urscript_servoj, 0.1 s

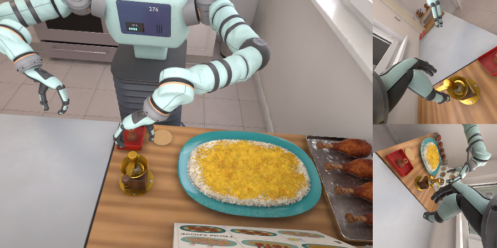R joints 49 72 -28 120 103 -69 -15, 492 -204 216, 44 -5 -90, 18 98 4, 35, tips 13 16 104, 18 63 106, 4 63 105. L joints 87 45 -63 79 121 -71 -7, 577 42 209, 4 0 -100, -26 97 -1, 61, tips 13 -2 104, 18 -76 105, 3 -76 105. Torso joints 234. Base. Camera 968 152 728, -66 3 -75, -4 100 7
servoj([0.8551, 1.2633, -0.4854, 2.0979, 1.8039, -1.2068, -0.2678]) # right
rq_move(145) # right
set_thumb([0.013, 0.016, 0.104]) # right
set_index([0.018, 0.063, 0.106]) # right
set_middle([0.004, 0.063, 0.105]) # right
servoj([1.5130, 0.7797, -1.0977, 1.3842, 2.1056, -1.2471, -0.1277]) # left
rq_move(60) # left
set_thumb([0.013, -0.002, 0.104]) # left
set_index([0.018, -0.076, 0.105]) # left
set_middle([0.003, -0.076, 0.105]) # left
set_torso([0.234])
set_base([0.000, 0.000, 0.0000])

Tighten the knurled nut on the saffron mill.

servoj([0.8565, 1.2622, -0.4867, 2.0968, 1.8030, -1.2079, -0.2671]) # right
set_index([0.018, 0.063, 0.105]) # right
servoj([1.4725, 0.9858, -1.0822, 1.6807, 1.9487, -1.1258, 0.0266]) # left
rq_move(61) # left
set_index([0.018, -0.076, 0.106]) # left
set_middle([0.004, -0.076, 0.105]) # left
set_base([0.000, 0.000, 0.0004])
